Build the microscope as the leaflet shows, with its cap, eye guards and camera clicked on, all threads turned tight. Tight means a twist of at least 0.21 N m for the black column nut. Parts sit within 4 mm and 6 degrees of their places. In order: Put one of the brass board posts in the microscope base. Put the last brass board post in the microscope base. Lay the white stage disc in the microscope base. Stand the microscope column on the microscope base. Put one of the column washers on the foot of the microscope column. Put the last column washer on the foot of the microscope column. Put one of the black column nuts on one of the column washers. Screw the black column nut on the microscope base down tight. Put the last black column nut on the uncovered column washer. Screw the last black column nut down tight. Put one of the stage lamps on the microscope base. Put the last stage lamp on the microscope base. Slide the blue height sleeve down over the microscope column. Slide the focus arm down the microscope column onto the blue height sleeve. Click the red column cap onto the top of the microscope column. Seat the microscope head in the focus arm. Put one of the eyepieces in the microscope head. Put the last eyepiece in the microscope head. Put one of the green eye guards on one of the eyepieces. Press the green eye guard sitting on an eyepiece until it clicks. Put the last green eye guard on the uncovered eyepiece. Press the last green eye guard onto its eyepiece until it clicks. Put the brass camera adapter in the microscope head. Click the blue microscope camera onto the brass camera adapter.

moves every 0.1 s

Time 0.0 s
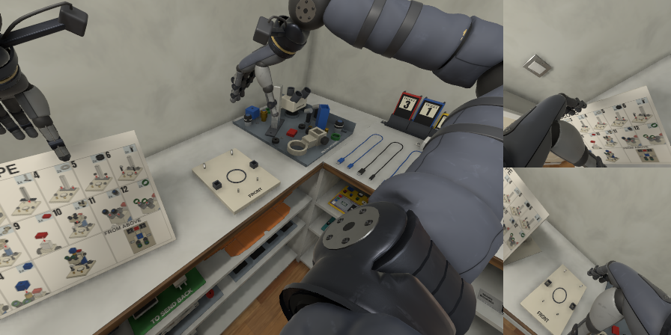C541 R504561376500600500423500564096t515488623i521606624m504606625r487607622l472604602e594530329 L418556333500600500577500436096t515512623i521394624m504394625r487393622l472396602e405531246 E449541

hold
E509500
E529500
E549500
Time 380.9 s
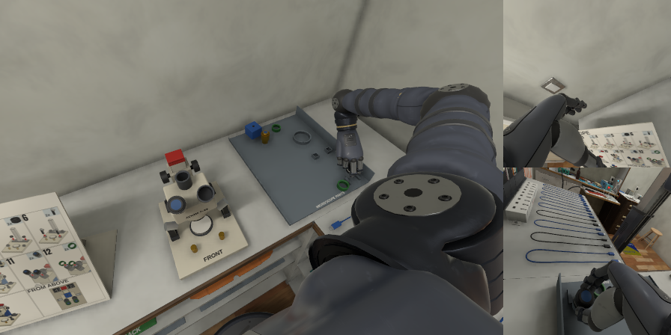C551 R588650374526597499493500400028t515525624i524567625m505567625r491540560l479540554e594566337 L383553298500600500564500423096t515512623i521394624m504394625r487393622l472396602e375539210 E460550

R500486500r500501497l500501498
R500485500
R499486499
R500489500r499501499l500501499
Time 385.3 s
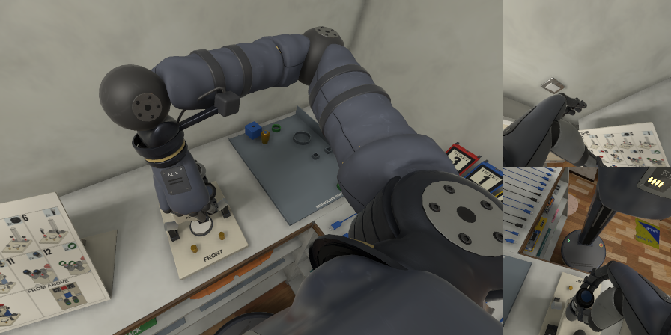C551 R481595314503586551523549416028t514525624i524567625m507568626r490543556l478542551e532550355 L383553298500600500564500423096t515512623i521394624m504394625r487393622l472396602e375539210 E460550

R499504502
R499504502
R499504502
R499505502
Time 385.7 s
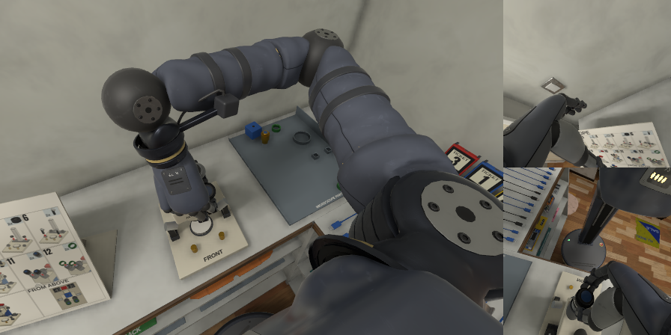C551 R480596315503586551523549416028t515524624i524567625m507567625r490543556l478542551e532551355 L383553298500600500564500423096t515512623i521394624m504394625r487393622l472396602e374539210 E460550

R500500500
hold
hold
hold
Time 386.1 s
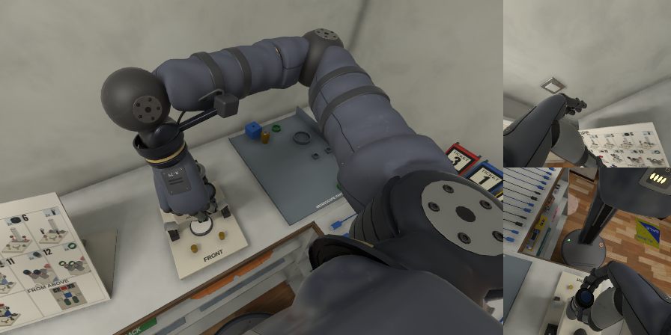C551 R480596315503586551523549416028t515524624i524567625m507567625r490543556l478542551e532551355 L383553298500600500564500423096t515512623i521394624m504394625r487393622l472396602e375539209 E460550

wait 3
R500501500
R500502500
hold
R500502501
hold
R500502501500500500500
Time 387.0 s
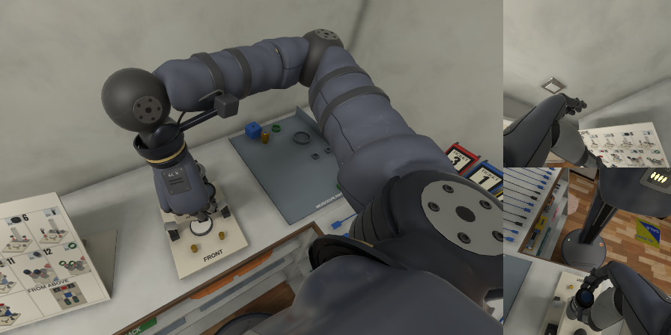C551 R480596315503586551523549416028t515524624i524567625m507567625r490543556l478542551e532551355 L383553298500600500564500423096t515512623i521394624m504394625r487393622l472396602e374539210 E460550

R500501500
R501501500
R501501499
R500500498
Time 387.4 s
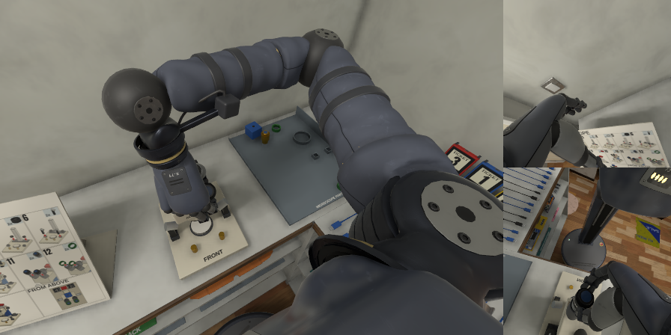C551 R480596314503586552523550416028t515524624i524567625m507567625r490543556l478542551e532551355 L383553298500600500564500423096t515512623i521394624m504394625r487393622l472396602e375539210 E460550

R499500499
R499501501
R500502501
R500502500
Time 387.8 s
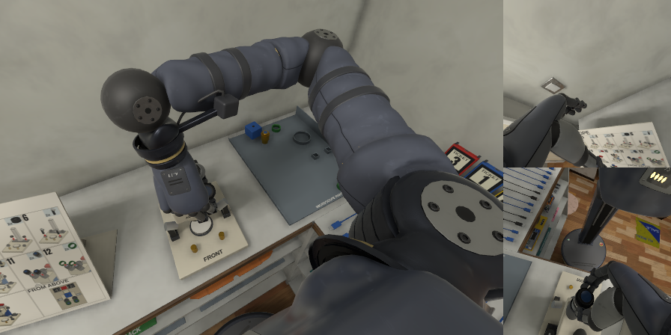C551 R480596315503586551523550416028t515524624i524567625m507567625r490543556l478542551e532551355 L383553298500600500564500423096t515512623i521394624m504394625r487393622l472396602e374539210 E460550

R499502500
R499502501
R500500501
R500500501
R500500501
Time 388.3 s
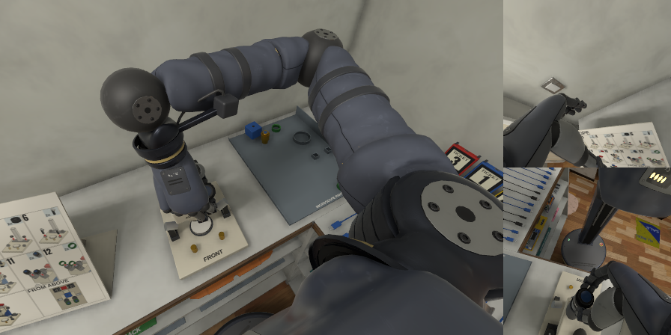C551 R480596315503586551523549416028t515524624i524567625m507567625r490543556l478542551e532551355 L383553298500600500564500423096t515512623i521394624m504394625r487393622l472396602e375539210 E460550

R501499501
hold
R500500500
R499502501
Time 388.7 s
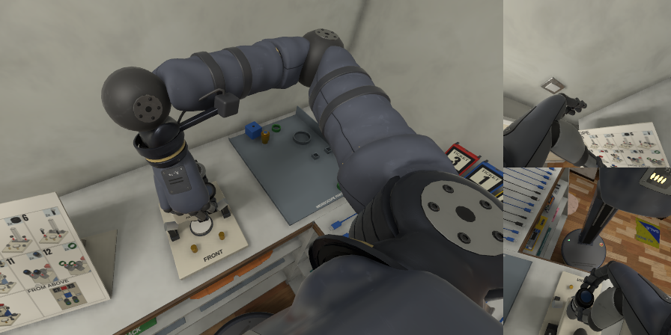C551 R480596315503586551523549416028t515524624i524567625m507567625r490543556l478542551e532551355 L383553298500600500564500423096t515512623i521394624m504394625r487393622l472396602e375539210 E460550

R499503501
R500503501
R500502501
R500502501
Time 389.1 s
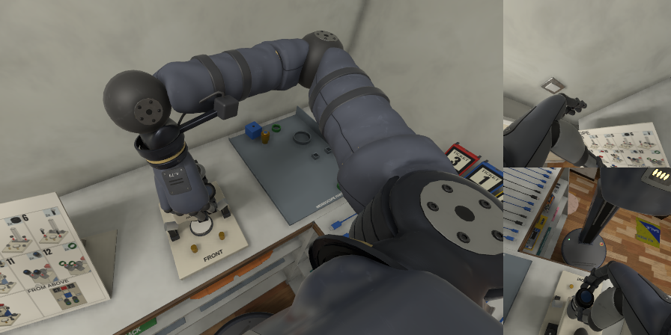C551 R480597315503586551523549416028t515524624i524567625m507567625r490543556l478542551e532552355 L383553298500600500564500423096t515512623i521394624m504394625r487393622l472396602e375539210 E460550

R499502501
R499502501
R499502502
R500502502499500500500
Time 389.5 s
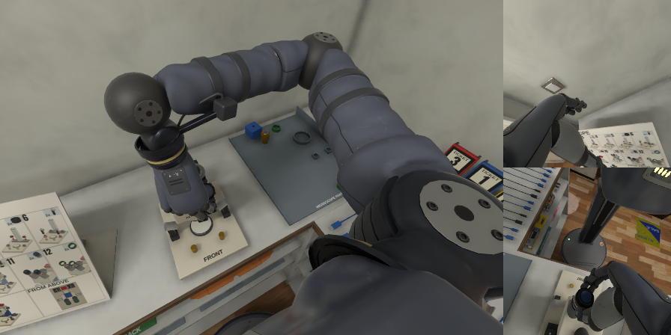C551 R479598316503586551523549416028t515524624i524567625m507567625r490543556l478542551e532552355 L383553298500600500564500423096t515512623i521394624m504394625r487393622l472396602e375539210 E460550

R500502501
R499502501
R499503502
R499503502499500499500
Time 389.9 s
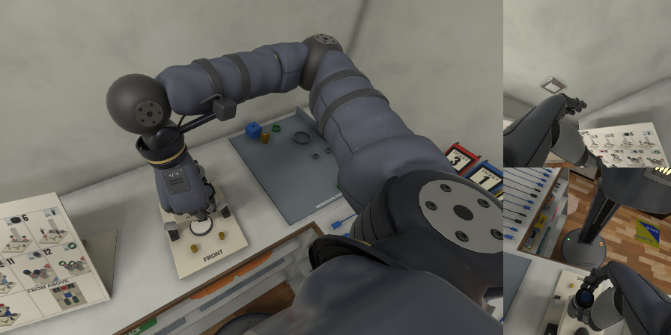C551 R479599316503586550523548416028t515524624i524567625m507567625r490543556l478542551e533553355 L383553298500600500564500423096t515512623i521394624m504394625r487393622l472396602e375539210 E460550

R500502501
R500502501
R500502501
R500502501
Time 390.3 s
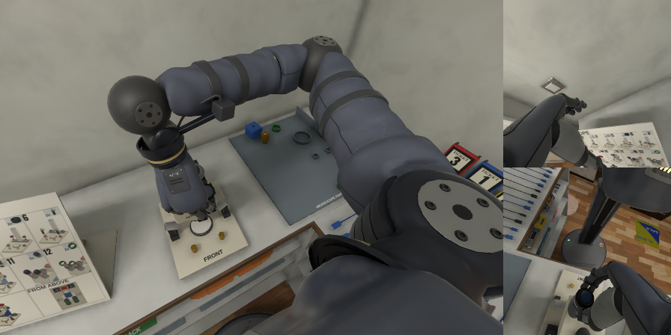C551 R479600317504587550523548415028t515524624i524567625m507567625r490543556l478542551e533554355 L383553298500600500564500423096t515512623i521394624m504394625r487393622l472396602e375539210 E460550

R500502501
R499503502
hold
R499503502
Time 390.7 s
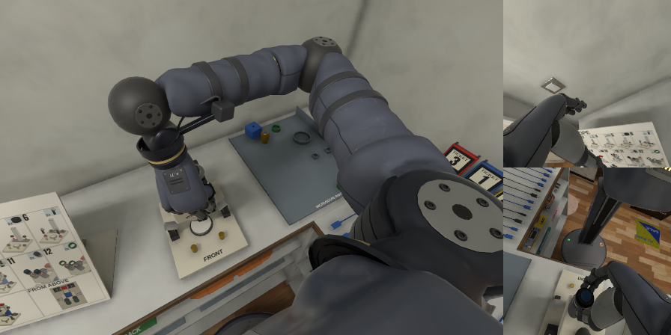C551 R479601318504587550523548415028t515524624i524567625m507567625r490543556l478542551e533554356 L383553298500600500564500423096t515512623i521394624m504394625r487393622l472396602e374539210 E460550

hold
R500503502500500500500
R500503502501500500500
R500502502501500500500
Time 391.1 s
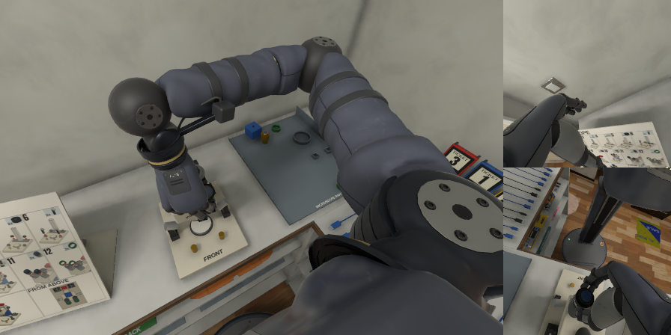C551 R479601318504586551523549416028t515525624i524567625m507567625r490543556l478542551e532554356 L383553298500600500564500423096t515512623i521394624m504394625r487393622l472396602e374539210 E460550

R500502502502500501500
R500500501500500500500
hold
hold
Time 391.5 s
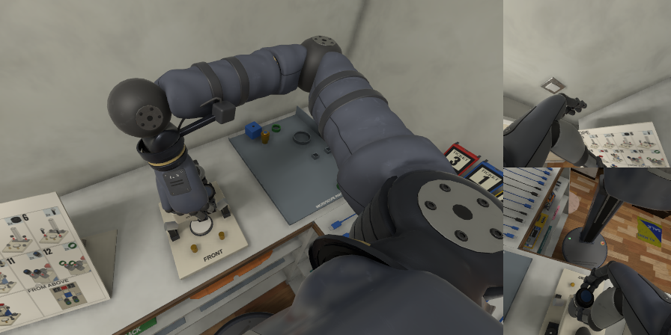C551 R479601317504586552523549416028t515525624i524567625m507567625r490543556l478542551e532554355 L383553298500600500564500423096t515512623i521394624m504394625r487393622l472396602e375539210 E460550

hold
hold
R499501501
R499502502
R499503502
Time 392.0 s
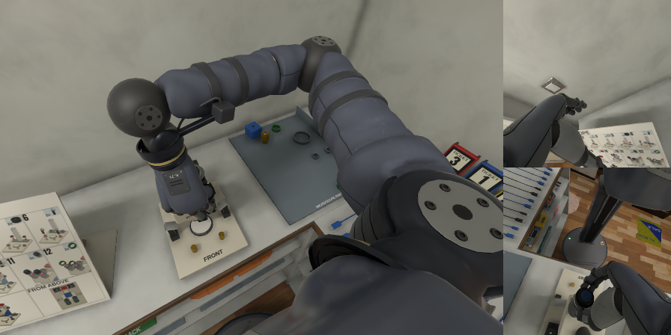C551 R479601317504586551523549416028t516525624i524568625m507567625r490543556l478542551e532554356 L383553298500600500564500423096t515512623i521394624m504394625r487393622l472396602e374539210 E460550

hold
hold
hold
R500500501
R501498499t501521494i499490497m499491497
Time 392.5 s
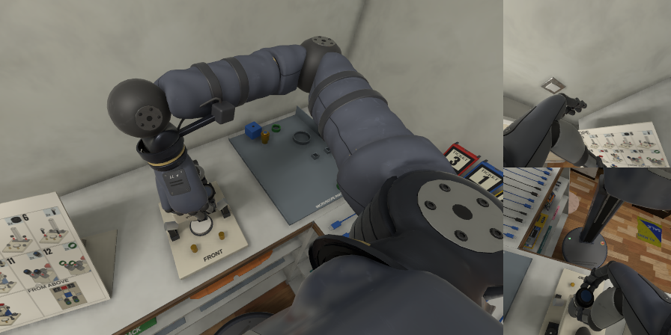C551 R479601317504586552523550416028t516525624i524567625m507567625r490543556l478542551e532554356 L383553298500600500564500423096t515512623i521394624m504394625r487393622l472396602e374539210 E460550

Rt500507498i500497499m500497499
Rt500499500i500501500m500501500
Rt500498500i500502500m501502500
Rt501497500i499503500m500503500
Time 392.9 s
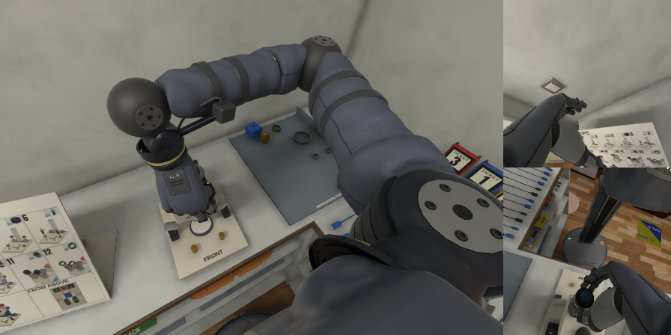C551 R479600317504586551523549416032t515522624i524569625m507570626r490543556l478542551e532554355 L383553298500600500564500423096t515512623i521394624m504394625r487393622l472396602e375539210 E460550

R500499500t501496500i500504500m500504500
Rt500493500i500508500m500508500r500498504l501498503
Rr500499504l501497504
Rr500498507l500499503
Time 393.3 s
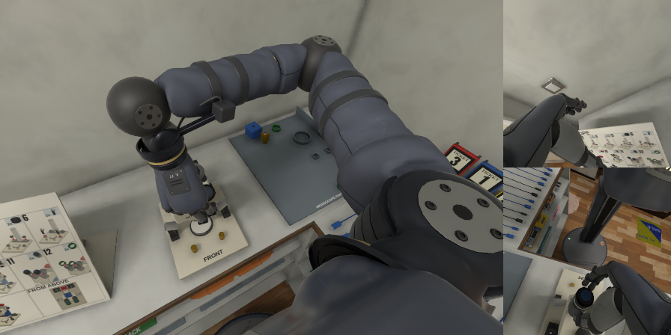C551 R479600317504586551523549416046t515516624i524577625m507577626r490541559l479540554e532553355 L383553298500600500564500423096t515512623i521394624m504394625r487393622l472396602e375539210 E460550

Rl500499502
R501498499r500500503l500500502
R503490494r500500502
R506481488t500499500i500501500m500501499r500500502l500500502
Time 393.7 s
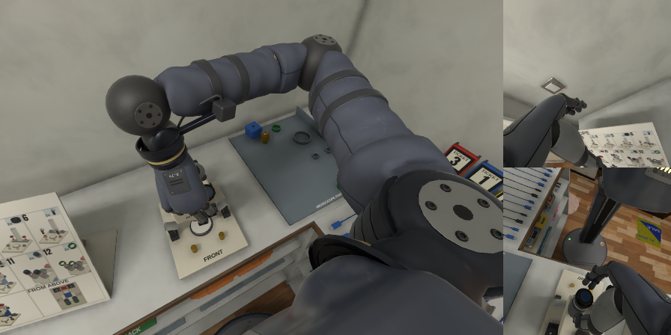C551 R479598316504586551523549416049t515515624i524578625m507579626r490541564l478540556e532553355 L383553298500600500564500423096t515512623i521394624m504394625r487393622l472396602e375539209 E460550

R510474480499502500500
R513470474499504500500r500500501l500500502
R515470473498509500500
R517474478498513500500
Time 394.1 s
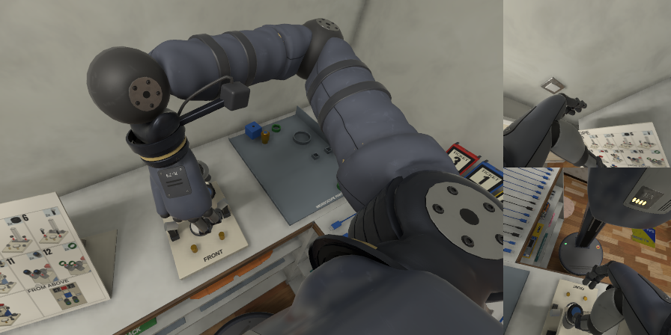C551 R485586306506587550517548414050t515514624i524579625m507579625r490540566l478540558e531546355 L383553298500600500564500423096t515512623i521394624m504394625r487393622l472396602e375539210 E460550

R517485494497514500500l501500501
R515496511497513500500e531499503
R513506526497515500500
R510512534497517501500l500499501
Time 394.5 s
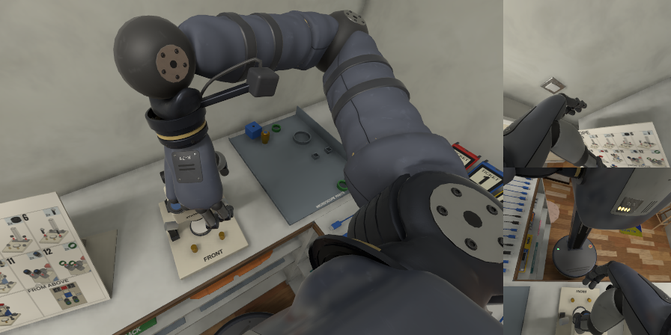C551 R491584309516588544499545411050t515514624i524579625m507579625r490540566l479540559e542545355 L383553298500600500564500423096t515512623i521394624m504394625r487393622l472396602e375539210 E460550

R508515535497518501500
R508514533497518501500
R508513532497518502500
R507513531498518502500
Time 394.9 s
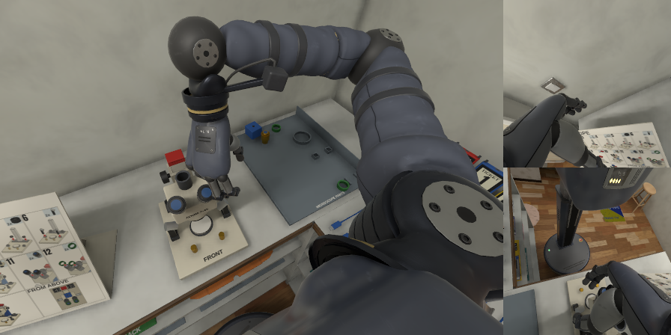C551 R495590323524591534474540412050t515514624i524579625m507579625r490540566l479539560e559551354 L383553298500600500564500423096t515512623i521394624m504394625r487393622l472396602e375539210 E460550

R508513530498518502500
R508512530498518503500
R507512530498519503500
R507512529498519503500
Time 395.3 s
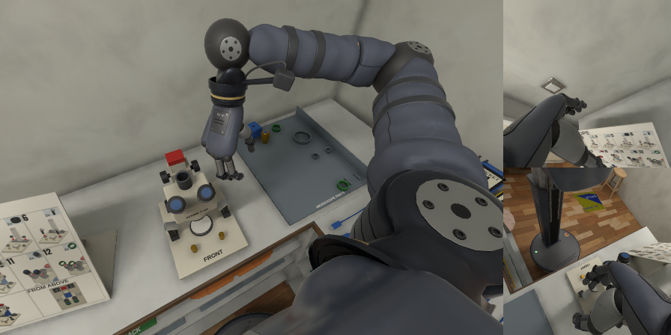C551 R499595335529593523449535421050t515514624i524579625m507579625r490540566l479539560e571554350 L383553298500600500564500423096t515512623i521394624m504394625r487393622l472396602e375539210 E460550

R507512528499518503500
R507511528499518503500
R508511527499518503500
R508511527499518503500
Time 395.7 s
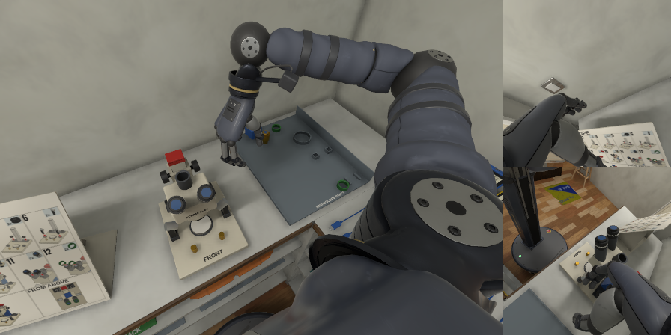C551 R502600347530595513428531437050t515514624i524579625m507579625r490540566l479539560e580556347 L383553298500600500564500423096t515512623i521394624m504394625r487393622l472396602e375539210 E460550

R507511527499518503500
R507511527499518503500
R508511527500518503500
R508511527500518504500
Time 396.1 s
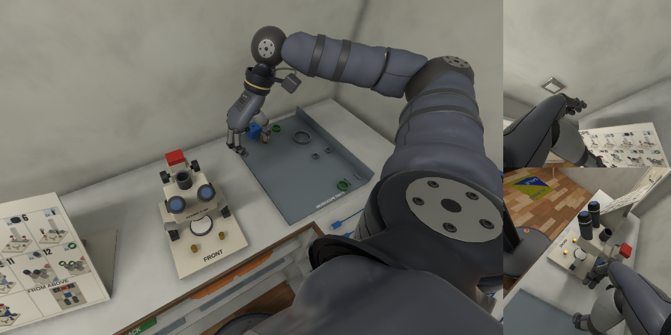C551 R505605358528596503413527458050t515514624i524579625m507579625r490540566l479539560e585557343 L383553298500600500564500423096t515512623i521394624m504394625r487393622l472396602e375539210 E460550

R508511526500518504500
R508511526501519504500
R508511526501519503500
R507511526501518503500
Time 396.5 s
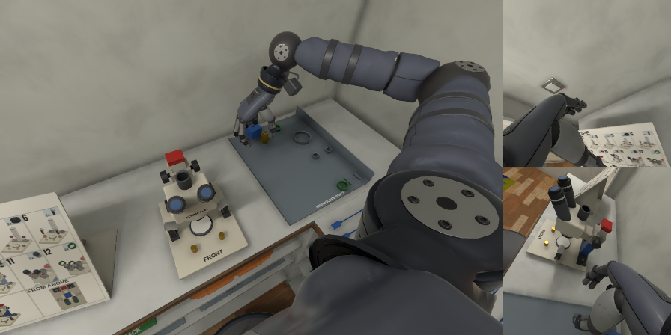C551 R508610369522597496404522484050t515514624i524579625m507579625r490540566l479539560e590558341 L383553298500600500564500423096t515512623i521394624m504394625r487393622l472396602e374539210 E460550

R508511527501518503500
R508511527501518504500
R508511526502518504500
R508512526502518503500e505498497
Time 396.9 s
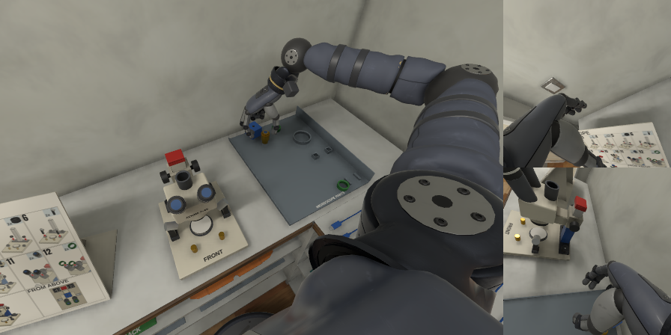C551 R511615380516598492402517511050t515514624i524579625m507579625r490540566l479539560e592558339 L383553298500600500564500423096t515512623i521394624m504394625r487393622l472396602e375539210 E460550

R509512527502519503500e503497498
R508511528502519503500
R508512528503518502500
R508512529503518502500
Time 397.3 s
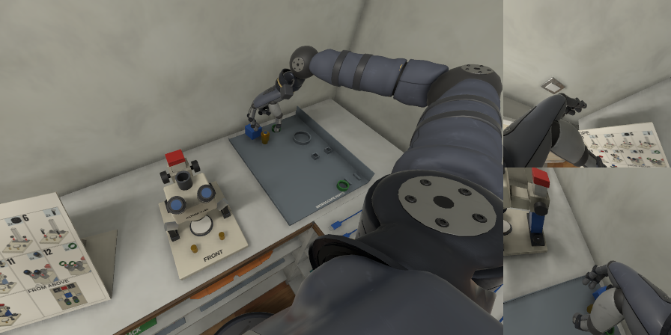C551 R515620392510599492408512537050t515514624i524579625m507579625r490540566l479539560e593558338 L383553298500600500564500423096t515512623i521394624m504394625r487393622l472396602e375539210 E460550

R509513529503518503500
R509513529503518503500
R510514530503518502500
R510516531503518501500
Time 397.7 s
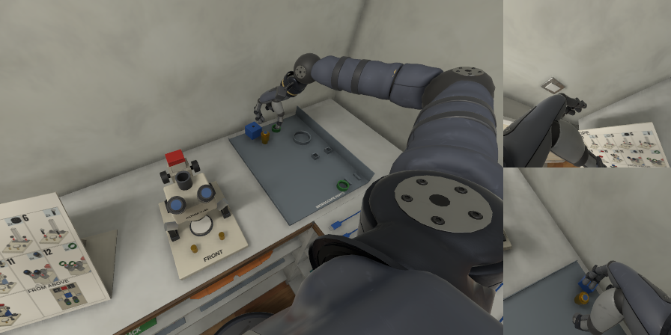C551 R519626405504600493421507561050t515514624i524579625m507579625r490540566l479539560e591560339 L383553298500600500564500423096t515512623i521394624m504394625r487393622l472396602e374539210 E460550

R510518532504518501500
R510520532504518502500
R511523534504519502500
R512526535504518501500
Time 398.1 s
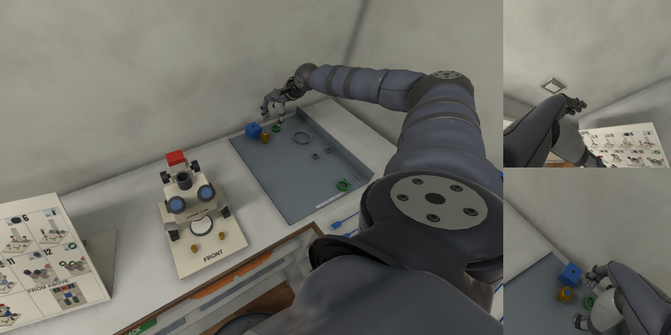C551 R523635419500600497441502580050t515514624i524579625m507579625r490540566l479539560e587563342 L383553298500600500564500423096t515512623i521394624m504394625r487393622l472396602e375539210 E460550

R513530536503514500500
R513532536502509500500
R511528530502505500500e472516512
R508521521
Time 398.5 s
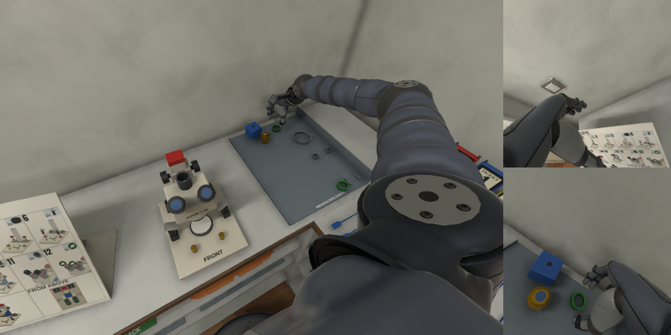C551 R528647433499600500453500588050t515514624i524579625m507579625r490540566l479539560e576570347 L383553298500600500564500423096t515512623i521394624m504394625r487393622l472396602e375539209 E460550

R504510511
hold
R500500500
hold
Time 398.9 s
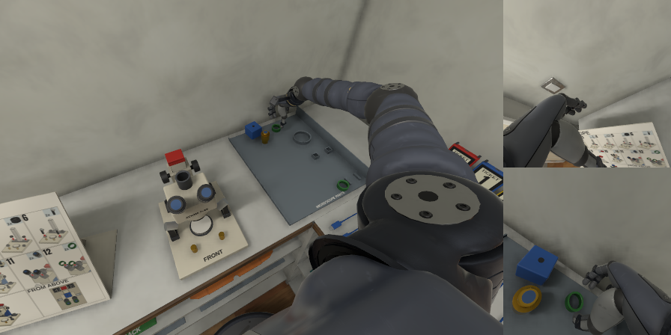C551 R529650436500600501454499589050t515514624i524579625m507579625r490540566l479539560e572572348 L383553298500600500564500423096t515512623i521394624m504394625r487393622l472396602e375539210 E460550

R500502500
R499510499499500500500
R498518499499500499500
R499519499
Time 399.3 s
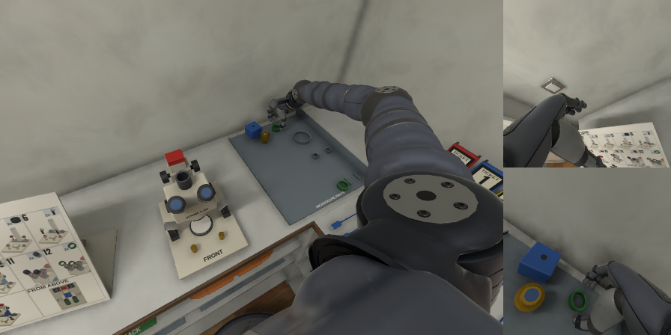C551 R529654436500600500454500589050t515514624i524579625m507579625r490540566l479539560e570574348 L383553298500600500564500423096t515512623i521394624m504394625r487393622l472396602e374539210 E460550

R500515500
R500508500
hold
hold
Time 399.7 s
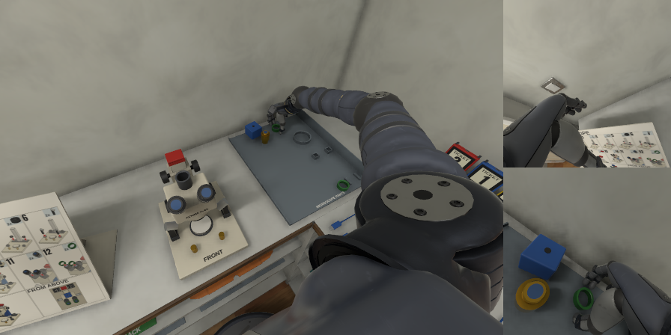C551 R529658436500600500454500589050t515514624i524579625m507579625r490540566l479539560e568577348 L383553298500600500564500423096t515512623i521394624m504394625r487393622l472396602e375539210 E460550

Rt500504500i500496500m500496500
Rt500512500i500488500m500489500
Rt500512500i500488500m500489500
Rt500511500i500488500m500489500
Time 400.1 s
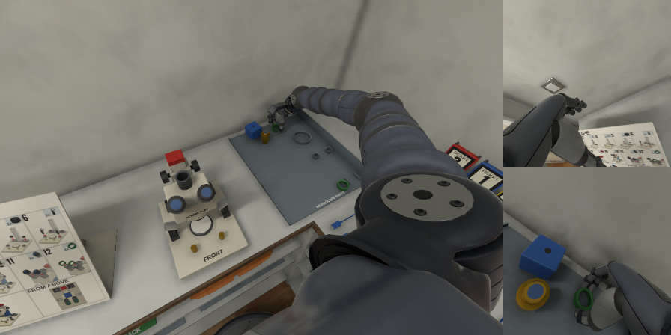C551 R529658436500600500454500589033t515522625i524569626m507570625r490540566l479539560e568577348 L383553298500600500564500423096t515512623i521394624m504394625r487393622l472396602e375539210 E460550

Rt500503499i499498499m499499499
Rt501514496i498495498m499496498r500500498l500501498
Rt502526492i498490497m499491496r500500497l501500497
Rt503527491i498487496m500488496l501500497
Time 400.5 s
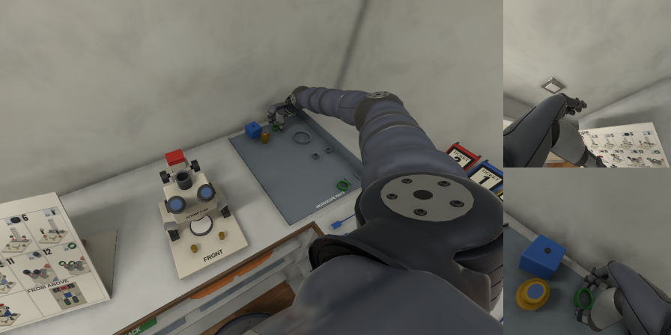C551 R529658436500600500454500589030t515525624i524569625m506570625r490540563l479539558e568577348 L383553298500600500564500423096t515512623i521394624m504394625r487393622l472396602e375539210 E460550

R500500500t502527491i498484496m500486495r500500497l501500497
Rr500500497
R500499500l500500498
R500495500r500500497l500500498
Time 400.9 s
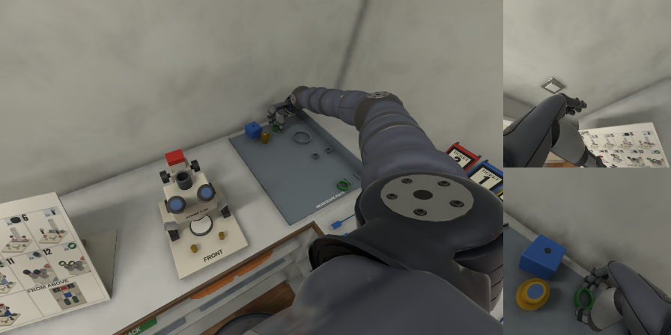C551 R529658436500600500454500589030t515525624i524569625m506569625r491540560l479539555e568577348 L383553298500600500564500423096t515512623i521394624m504394625r487393622l472396602e375539210 E460550

R500490500
R500486500r500501497l500501498
R501485500
R500486500
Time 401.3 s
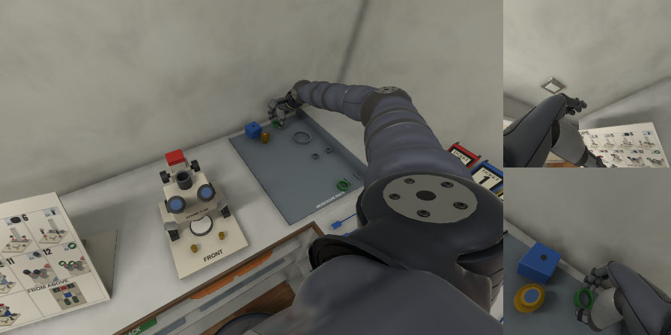C551 R529652436500600500454500589030t515525624i524569625m506569625r491541557l479540553e571574348 L383553298500600500564500423096t515512623i521394624m504394625r487393622l472396602e375539210 E460550

R500490499r499501499l500501499
R500494500
hold
Rr500501499l500501499
hold
